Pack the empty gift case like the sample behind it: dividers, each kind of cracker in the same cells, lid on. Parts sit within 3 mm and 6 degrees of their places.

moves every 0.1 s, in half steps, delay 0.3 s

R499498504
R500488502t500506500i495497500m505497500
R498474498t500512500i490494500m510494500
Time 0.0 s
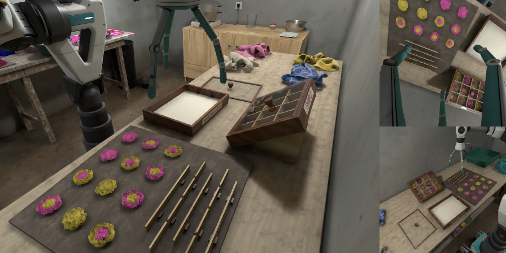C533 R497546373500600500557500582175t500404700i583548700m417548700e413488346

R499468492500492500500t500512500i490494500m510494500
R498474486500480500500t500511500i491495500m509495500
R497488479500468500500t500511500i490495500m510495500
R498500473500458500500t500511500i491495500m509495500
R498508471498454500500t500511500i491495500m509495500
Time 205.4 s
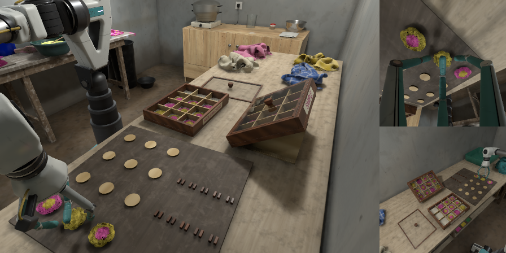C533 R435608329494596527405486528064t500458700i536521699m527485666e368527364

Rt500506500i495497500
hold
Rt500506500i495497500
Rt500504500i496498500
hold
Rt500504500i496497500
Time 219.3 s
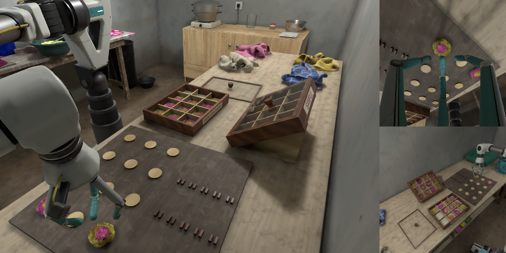C533 R452601325496598520406489533064t500458700i536521700m527485666e382524363

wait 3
R503504494
R507512483
R508522475
R508530471
R505530479
R504526488
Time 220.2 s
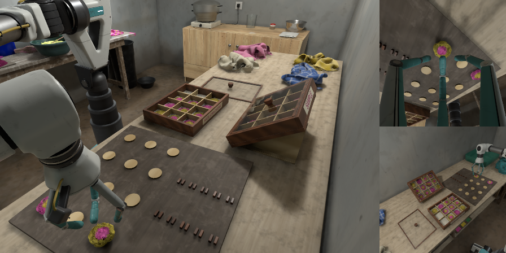C533 R453602324496598521406489533064t500458700i536521700m527485666e383524363

R500518498
hold
hold
hold
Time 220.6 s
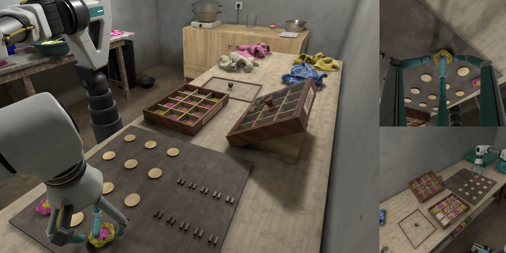C533 R454607320496598521406489533064t500458700i536521700m527485666e388526364

hold
Rt500506500i494497500
hold
Rt500506500i494496500
Rt500504500
Ri498498500
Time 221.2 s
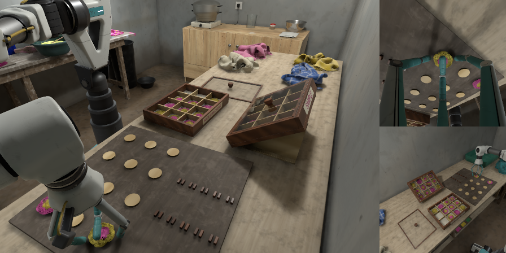C533 R454608320496598520406489533062t500459700i535521700m527485666e389527364

Rt500505500i497497500
Rt500506499i495496499
Rt500507499i494495499
Ri494494499
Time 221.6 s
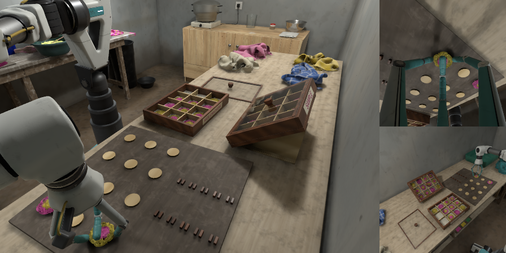C533 R454608320496598520406489533055t500465700i531518700m527485666e389527364

Rt500505499i495492499
Rt500504499i496491499
hold
hold
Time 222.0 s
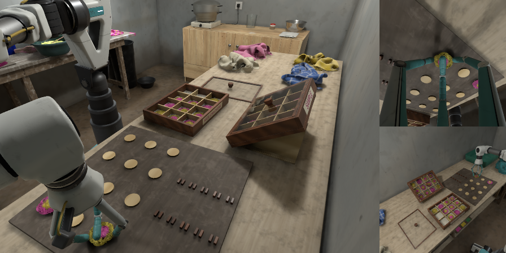C533 R454608320496598520406489533053t500467700i530519700m527485666e388527364

R499480504
R502464510
R512452540496500499500
R523452574492500499500
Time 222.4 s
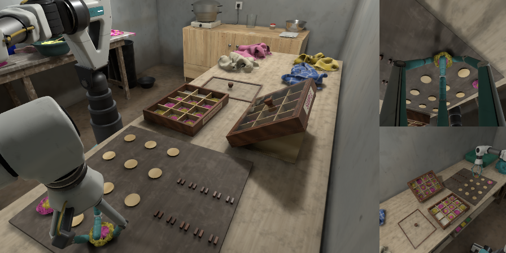C533 R454608320496598520406489533054t500467699i531517700m527485666e388527364

R534460608490500498500
R541470628488500496500e462482498
R546480638488500496500
R545484642488500496500
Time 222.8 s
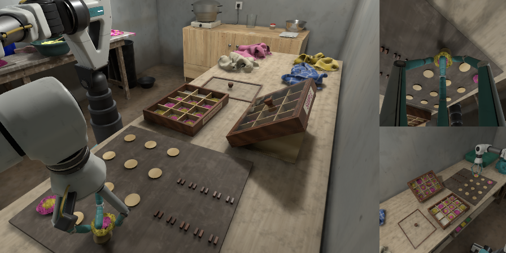C533 R457602326496598518406490533054t500467699i531517700m527485666e383524363

R545486642488500498500
R545486642486502498500
R547484643486500498500
R547484643488500496500
